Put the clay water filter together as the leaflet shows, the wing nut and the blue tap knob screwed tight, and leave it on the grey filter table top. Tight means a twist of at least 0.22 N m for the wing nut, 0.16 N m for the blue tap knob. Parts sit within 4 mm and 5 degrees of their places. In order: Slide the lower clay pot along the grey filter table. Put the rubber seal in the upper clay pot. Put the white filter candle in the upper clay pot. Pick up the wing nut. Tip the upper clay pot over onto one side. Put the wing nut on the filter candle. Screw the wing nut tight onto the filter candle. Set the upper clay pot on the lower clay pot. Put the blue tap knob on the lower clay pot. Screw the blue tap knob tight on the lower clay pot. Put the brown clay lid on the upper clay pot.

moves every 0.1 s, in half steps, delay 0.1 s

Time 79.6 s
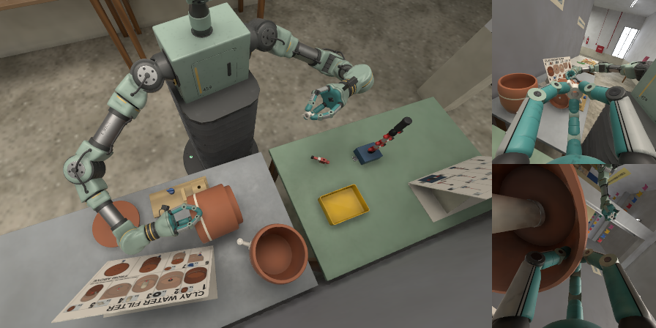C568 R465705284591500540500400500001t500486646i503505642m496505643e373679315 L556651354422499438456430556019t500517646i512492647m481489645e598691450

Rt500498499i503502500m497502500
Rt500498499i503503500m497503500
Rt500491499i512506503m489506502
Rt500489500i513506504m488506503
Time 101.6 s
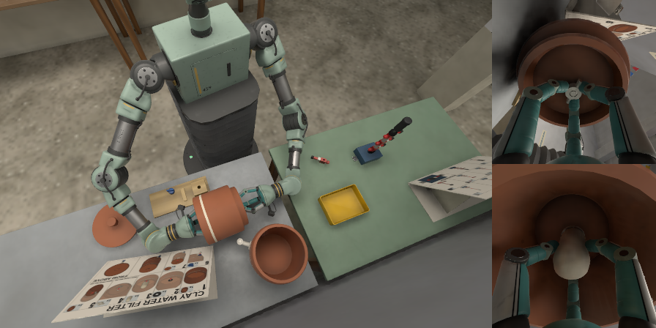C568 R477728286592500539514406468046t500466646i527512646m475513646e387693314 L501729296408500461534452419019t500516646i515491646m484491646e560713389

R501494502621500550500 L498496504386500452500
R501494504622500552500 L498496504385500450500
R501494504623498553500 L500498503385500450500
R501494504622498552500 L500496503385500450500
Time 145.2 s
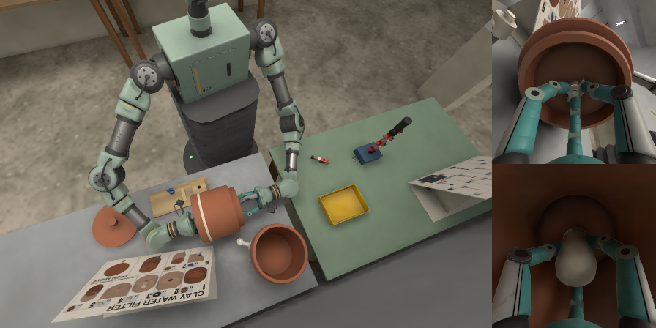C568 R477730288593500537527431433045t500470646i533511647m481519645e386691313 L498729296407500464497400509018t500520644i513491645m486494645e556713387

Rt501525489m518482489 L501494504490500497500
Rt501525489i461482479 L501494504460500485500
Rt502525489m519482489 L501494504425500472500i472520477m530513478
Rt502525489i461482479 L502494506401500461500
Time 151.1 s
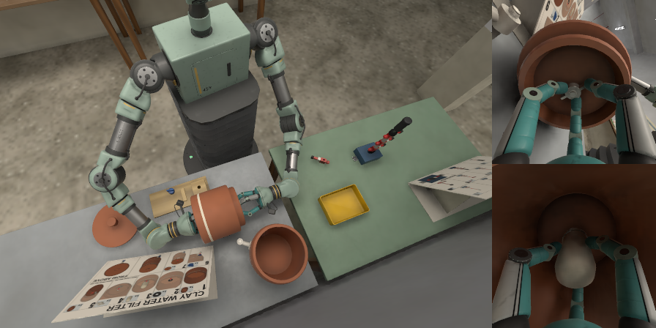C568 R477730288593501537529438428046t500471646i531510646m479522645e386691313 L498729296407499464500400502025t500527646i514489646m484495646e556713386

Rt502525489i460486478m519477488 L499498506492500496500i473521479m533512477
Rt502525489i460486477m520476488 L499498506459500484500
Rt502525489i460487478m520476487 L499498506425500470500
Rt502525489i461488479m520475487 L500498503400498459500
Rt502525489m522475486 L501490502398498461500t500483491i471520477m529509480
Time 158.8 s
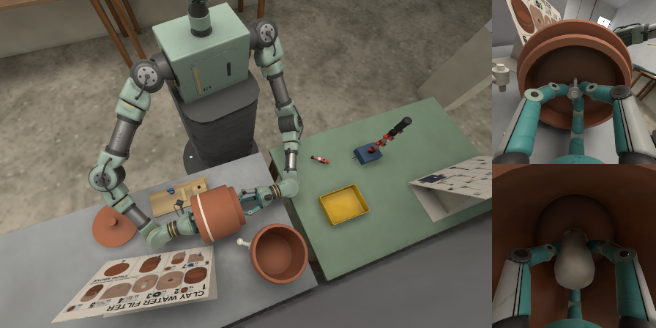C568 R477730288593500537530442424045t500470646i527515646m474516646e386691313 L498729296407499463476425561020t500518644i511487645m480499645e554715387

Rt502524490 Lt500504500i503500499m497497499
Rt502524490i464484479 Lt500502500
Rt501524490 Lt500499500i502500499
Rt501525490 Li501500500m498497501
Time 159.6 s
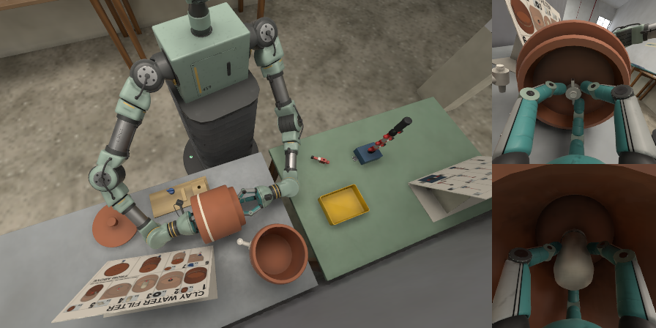C568 R477729288593500537530443424045t500470646i525517646m472515646e386691313 L498729296407499464477425562027t500520644i515486645m476497645e554715387

Rt501524489i465482479m530481483 L516498508
Rt501524490 L523498510m500497501
R500500503481500492500t501524490 L521498511527500512500
R500500503450500481500t501524490 L515496509571500528500t500501500i502500500m499497500
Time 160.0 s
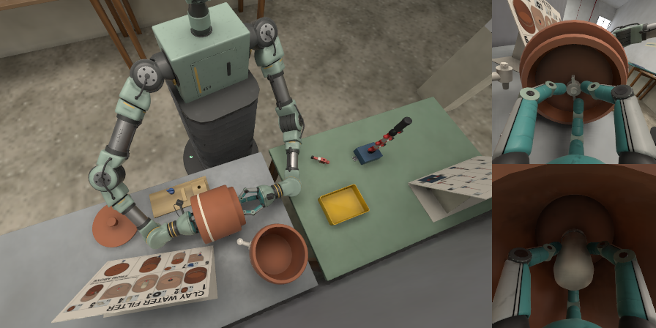C568 R477729288593500537530443424045t500470646i525516646m472515646e386691313 L501729297407499463476425561027t500520644i515486645m476495646e556714388

R500500503423500469500t501525489i466482479 L505496506611502545500t500503501i506499501m500496500
R500500500406500464500t501525489i467481479m532483483 L501496502632502552500t500505502i507500501m500495500
R502500499420500469500t501524489i469479479m534485482 L493498498610502543500t500505503m501495501
R500500497448502480500t501524490i471477480m535487483 L481498492567500527500t500504502i504501501m501496501
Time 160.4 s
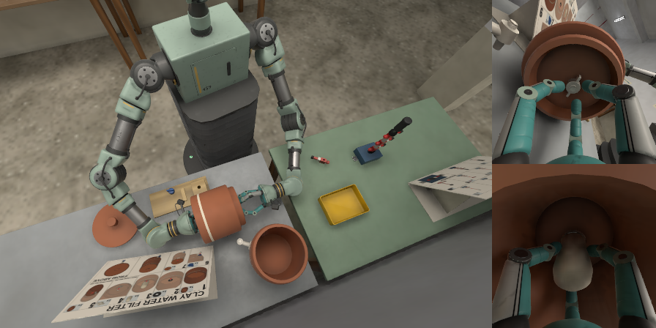C568 R477729289593500538519413454045t500470646i521519646m468511646e386692314 L502729298407499464498400506033t500523645i520486646m476490646e558714388

Rt501524490i472475480m536489483 L474498493
R502500499 L478496494
Rt501524490i473474480m538491483 L486496498
Lt500501501m501500500
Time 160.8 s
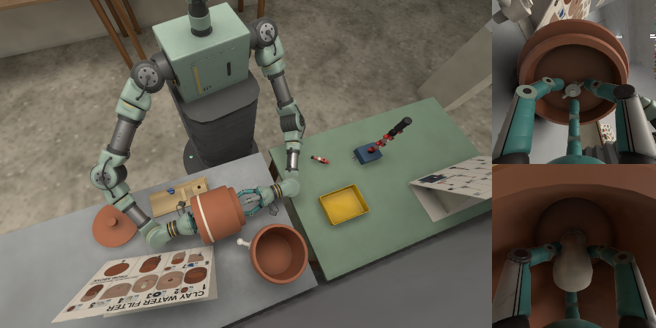C568 R477729288593500537513407467045t500471646i520519645m468511646e385694315 L499729296407499463507401487037t500527646i523487646m477487647e557713387

Rt501524490i474474481m538491483 Li496502500m505502500
Ri475474482
L500498503500500500500m505502500
Ri474474481m537491482 Li496503500m505503500
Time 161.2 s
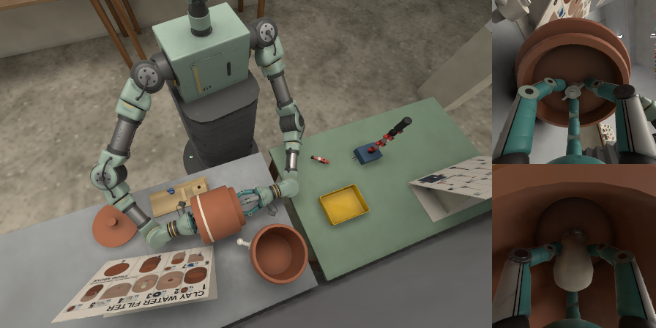C568 R477730288593500537513406467045t500471646i522518646m469513646e385694315 L498729296407499463506401487033t500528647i520488646m480488647e556713386

Li496503500m505503500
Lm505503500
Lt500497499i499501500m502501499
Lt500486495i487507493m514508492
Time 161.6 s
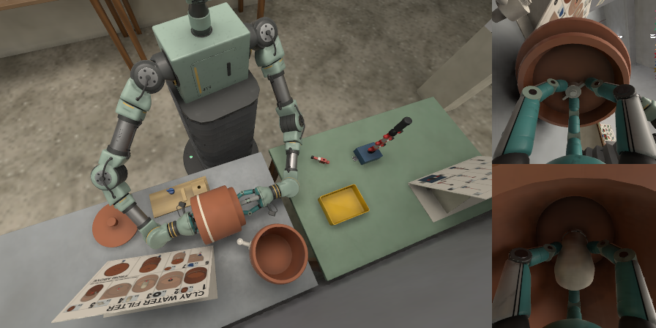C568 R477730288593500537513406468045t500471645i526515646m473516645e386694315 L498729296407499464506401486029t500529647i517490647m483491647e556713387

Lt500476489i475514483m525514482
Lt500471486i469518477m531518476
Lt500475487
Lt500482490m530512479
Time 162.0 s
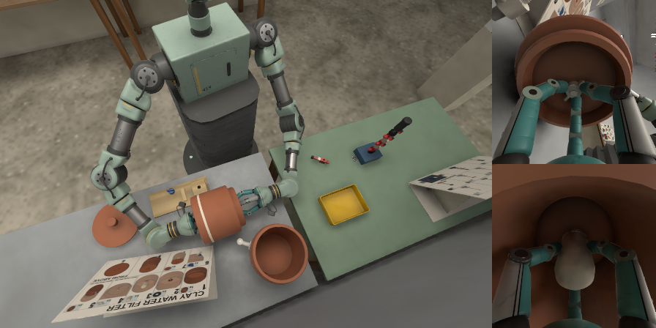C568 R477730288593500537513406468045t500471645i527515646m474517645e386694315 L498729296407499464506401486018t500518644i516491645m485496645e556714387

R500498503516500508500 L503494500493500498500
R500498503542500518500 L503494500485500494500
R500498503565500528500i468479481m532486483 L503494500477500490500
R499496506577500531500 L503494500473500491500
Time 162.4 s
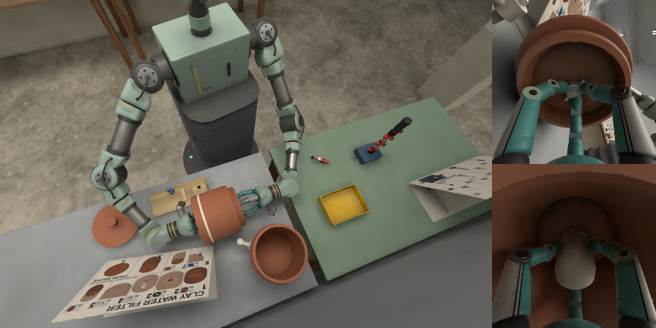C568 R477730288593500537518412456045t500471645i530513646m476519645e386693315 L498729296407500464504400491018t500518643i515490645m485497644e556714387

R499494506564500526500t501523490i464483480m528482484 L502494503477500493500
R499494506541500516500 Lt500483491i472520478m531510479
Rt501524489i461487480m524479484 L502494503493500498500
Rt501524489m524478484
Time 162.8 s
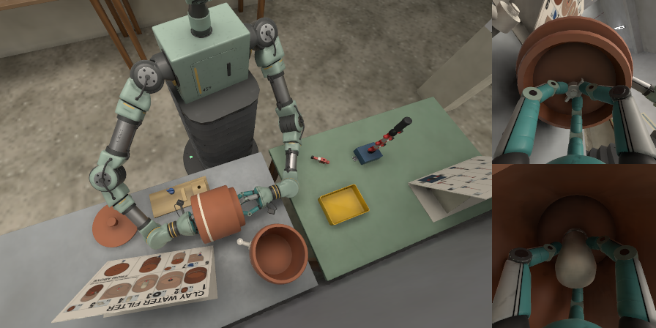C568 R477730288593500537528434430045t500471646i532511646m479521644e386692314 L498730296407499464500400502018t500517643i514489645m485497644e556714387

Rt501524490i460488480m524477485 Li473520478m532508479
hold
Rt501524490i461487480m525477484
Rt501524489i460485478
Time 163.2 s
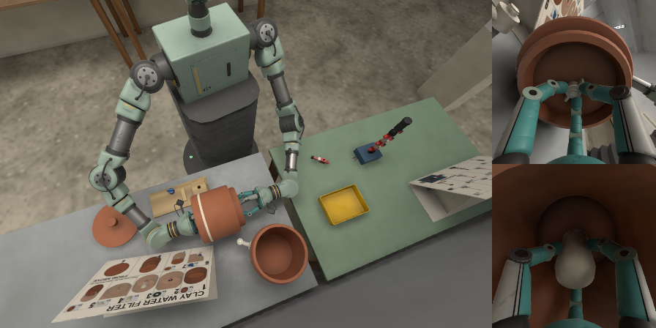C568 R477730288593500537528435430045t500471646i529514646m476519645e386692314 L498730296407500464500400503018t500517643i515490645m485496645e556714386

Rt501524489i461485478
Rt501524489m527478483 L502494503482498494500
Rt501524490i462485479 L502494503448498480500
Rt501524490 L502494503416498467500
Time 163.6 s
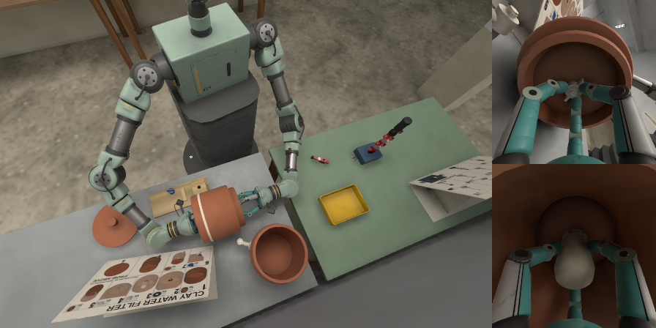C568 R477730288593500537528435430045t500471646i527515646m474517646e386691314 L498730296407500463498400507018t500517643i515490645m485496645e556714386

Rt501524490 L501494504395500460500t500484491i472521478m532508479
Rt501524490 L501494504405500463500
Rt501524490 L501494504437500475500i475526478m534504479
Rt501524490 L502492503469500489500i477529478m533502480
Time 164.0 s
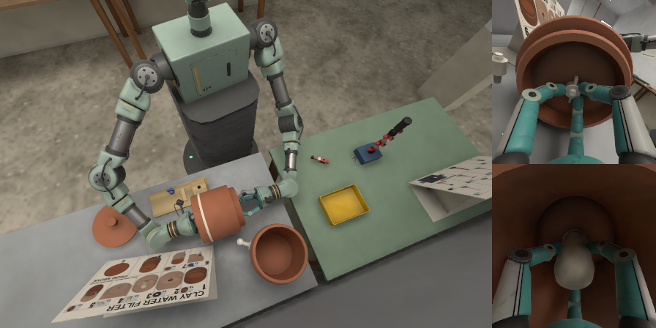C568 R477730288593500537528435430045t500471646i526515646m473517646e386691314 L498730296407500463478420556017t500516643i512485645m486500644e555715387

Rt501524490
Rt501524490 Li479531477m532501480
Rt501524490
Rt501524490m529479483 L502490503504500502500i479532478m532499481
Rt501524490 L502490503531500514500i480533477
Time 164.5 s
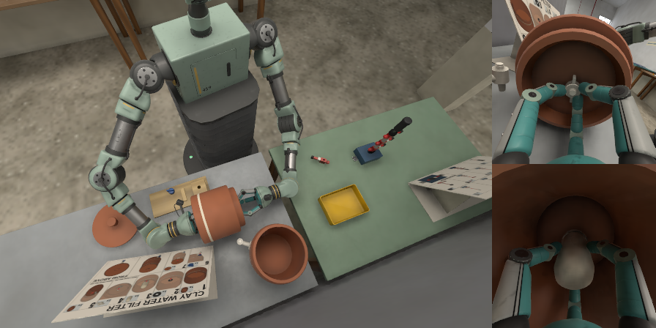C568 R477730288593500537528435430045t500471646i526515646m473517646e386691314 L498730296407500463476425562017t500517643i512485645m487499644e554715387

Rt501524490 L502490503564500526500t500487493i482528482m527500485
Rt501524490 L502488503568500528500t500495498i491509495m510502496
Rt501524490m529478483 L504488502553500522500t500500499i498498500m498503500
Rt501523489 L511488504527500512500t500502500i498497499m497502500
